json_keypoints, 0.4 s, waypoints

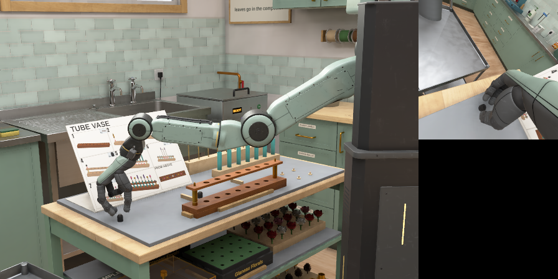R 85 762 55, -3 -20 -98, 17 96 -20, 25, tips 19 35 149, 31 78 150, 9 79 150, -13 49 79. Base. Camera -1382 484 592, 98 0 -22, 0 -100 -1
{"arm": {"points": [89.3, 785.8, 172.2, 81.5, 740.2, 59.2, 89.3, 783.2, 50.2], "thumb": [19.5, 34.6, 148.5], "index": [30.5, 77.8, 149.9], "middle": [8.5, 78.9, 149.6], "ring": [-13.3, 48.6, 79.4]}, "base": [0.0, 0.0, 0.000]}

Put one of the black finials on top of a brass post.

{"arm": {"points": [88.5, 785.3, 154.3, 82.4, 747.2, 39.7, 87.5, 775.8, 33.7], "thumb": [19.4, 42.3, 148.4], "index": [30.6, 69.0, 149.9], "middle": [8.6, 70.1, 149.7], "ring": [-13.3, 48.5, 79.5]}, "base": [0.1, 0.0, -0.001]}
